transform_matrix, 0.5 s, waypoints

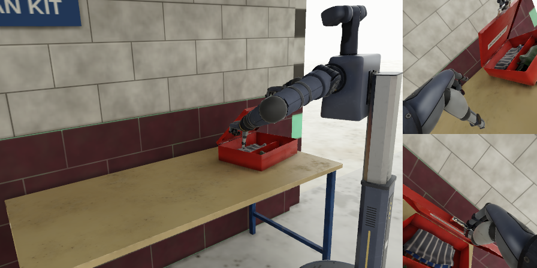R 563 -198 365, 49 -3 -87, 87 -4 49, 0, tips 15 40 124, 20 51 125, 4 48 124, -13 52 121, -28 55 109. L 476 238 253, 37 -23 -90, -77 47 -44, 72, tips 15 12 123, 15 -105 124, 7 -44 74, -10 -40 67, -21 -39 60. Base. Camera -425 1528 697, 64 -72 -25, -75 -66 -4
right matrix: 0.049 0.870 0.490 0.563 0.999 -0.040 -0.029 -0.198 -0.005 0.491 -0.871 0.365; gripper: 0.000; thumb: 0.015 0.040 0.124; index: 0.020 0.051 0.125; middle: 0.004 0.048 0.124; ring: -0.013 0.052 0.121; little: -0.028 0.055 0.109
left matrix: -0.525 -0.767 0.370 0.476 -0.851 0.472 -0.229 0.238 0.001 -0.435 -0.900 0.253; gripper: 0.072; thumb: 0.015 0.012 0.123; index: 0.015 -0.105 0.124; middle: 0.007 -0.044 0.074; ring: -0.010 -0.040 0.067; little: -0.021 -0.039 0.060
base: 0.000 0.000 0.000

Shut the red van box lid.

right matrix: 0.048 0.872 0.487 0.515 0.999 -0.043 -0.023 -0.195 0.001 0.488 -0.873 0.316; thumb: 0.017 0.056 0.118; index: 0.020 0.040 0.121; middle: 0.004 0.047 0.124; ring: -0.012 0.051 0.121; little: -0.028 0.052 0.108
left matrix: -0.525 -0.766 0.372 0.474 -0.851 0.472 -0.229 0.238 0.000 -0.437 -0.900 0.254
